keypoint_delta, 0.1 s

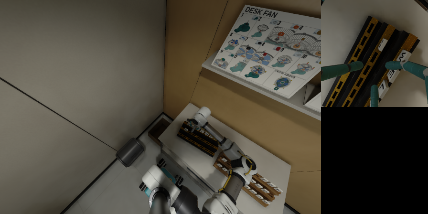R 304 951 388, 0 100 1, 56 0 83, 49, tips 0 -31 200, 26 15 199, -27 16 200. Base. Camera 1127, 0 83 55, 100 0 0

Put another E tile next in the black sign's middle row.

R559490455495500495503501501t500500500i501501500m500500500 B500500500
